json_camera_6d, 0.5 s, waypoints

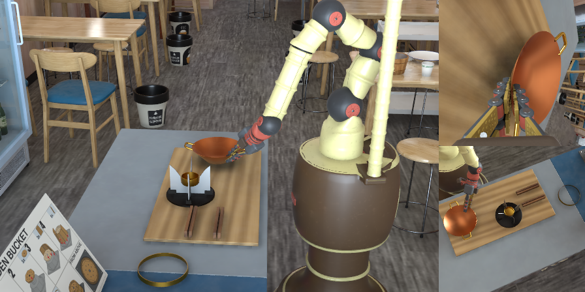R 46 41 2297, -46 43 78, -47 -86 19, 3. Camera 1052, 0 -91 -42
{"arm": {"position": [0.046, 0.041, 2.297], "rotation": [-0.754, 0.272, -0.598, -0.466, -0.863, 0.194], "gripper": 0.003}}

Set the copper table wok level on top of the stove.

{"arm": {"position": [0.044, -0.021, 2.265], "rotation": [-0.731, 0.283, -0.621, -0.473, -0.866, 0.162], "gripper": 0.000}}
